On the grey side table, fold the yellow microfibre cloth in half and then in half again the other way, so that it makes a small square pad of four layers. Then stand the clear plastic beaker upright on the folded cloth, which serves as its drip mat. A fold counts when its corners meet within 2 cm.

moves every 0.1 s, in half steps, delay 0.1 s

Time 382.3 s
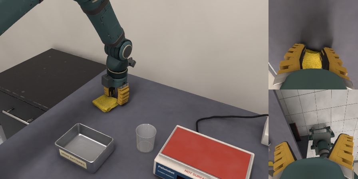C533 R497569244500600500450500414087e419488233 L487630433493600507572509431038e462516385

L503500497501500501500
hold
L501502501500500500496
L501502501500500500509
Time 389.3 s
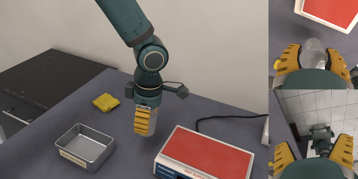C533 R497569244500600500450500414087e419488233 L511610378500600500468500405055e459495366

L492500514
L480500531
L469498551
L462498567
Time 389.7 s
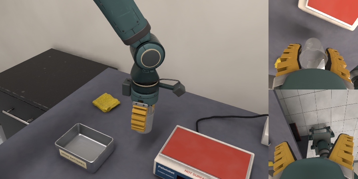C533 R497569244500600500450500414087e419488233 L507609383500600500468500405055e457494368

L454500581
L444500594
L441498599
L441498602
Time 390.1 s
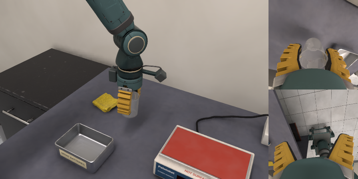C533 R497569244500600500450500414087e419488233 L496609402500600500468500405054e451494374

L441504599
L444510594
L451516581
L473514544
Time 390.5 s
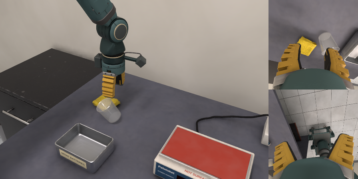C533 R497569244500600500450500414087e419488233 L484611421500600500468500405056e447498382

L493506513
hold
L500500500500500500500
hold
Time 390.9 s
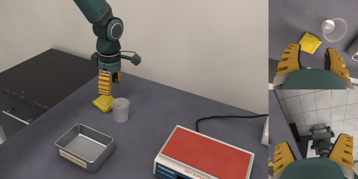C533 R497569244500600500450500414087e419488233 L483612423500600500468500405056e446498383

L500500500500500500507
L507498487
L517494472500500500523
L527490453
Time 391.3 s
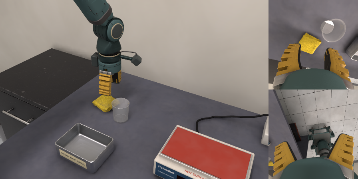C533 R497569244500600500450500414087e419488233 L485611420500600500468500405066e447498382

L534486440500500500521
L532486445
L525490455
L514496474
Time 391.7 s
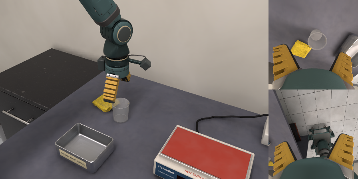C533 R497569244500600500450500414087e419488233 L491609410500600500468500405087e449495377

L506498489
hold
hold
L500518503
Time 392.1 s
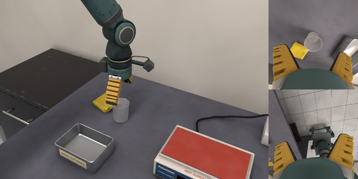C533 R497569244500600500450500414087e419488233 L492608408500600500467500405087e449494376

L501538501500500500495
L500556500
L500562500500500500493
L499558501
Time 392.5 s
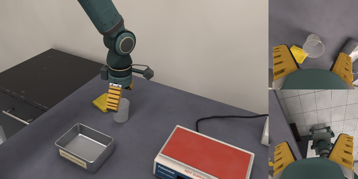C533 R497569244500600500450500414087e419488233 L492619408500600500468500405081e453500380

L500544500
L500526500
hold
hold
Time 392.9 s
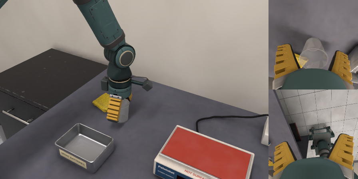C533 R497569244500600500450500414087e419488233 L492625408500600500468500405080e456504382

hold
L500500500500500500475
hold
hold
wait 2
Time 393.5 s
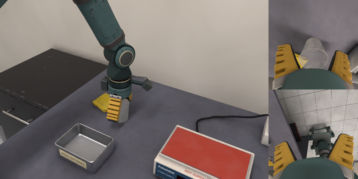C533 R497569244500600500450500414087e419488233 L492625408500600500468500405064e456504382

hold
hold
hold
L500490500500500500497
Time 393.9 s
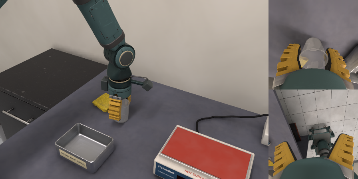C533 R497569244500600500450500414087e419488233 L492625408500600500468500405056e456504382

L500472500500500500497
L500458500500500500497
L500454500500500500497
L500464500500500500497
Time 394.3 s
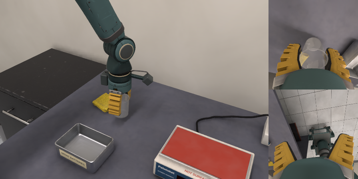C533 R497569244500600500450500414087e419488233 L492617408500600500468500405056e453500379

L500482500500500500497
hold
hold
hold
hold
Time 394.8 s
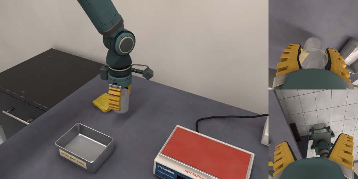C533 R497569244500600500450500414087e419488233 L492615408500600500468500405056e452498378

L493502513
L483502528
L472502548
L468502558
L462502564
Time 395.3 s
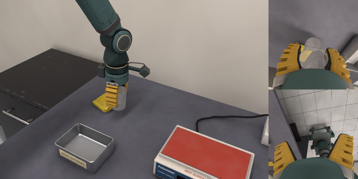C533 R497569244500600500450500414087e419488233 L488616415500600500468500405056e450500382

L462502564
L472502551
L479502538
L489502520
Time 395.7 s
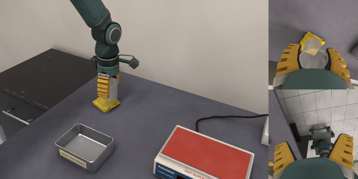C533 R497569244500600500450500414087e419488233 L481616427500600500468500405056e446502387

hold
L500500500
hold
hold
L500510500
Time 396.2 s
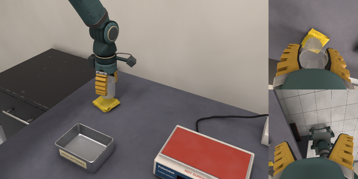C533 R497569244500600500450500414087e419488233 L480616429500600500468500405056e446502387

L500520500
L500526500
L500526500
L500522500
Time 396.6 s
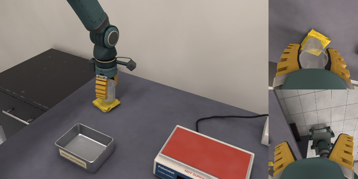C533 R497569244500600500450500414087e419488233 L480621429500600500468500405056e447505389

L500518500
L500512500
hold
hold
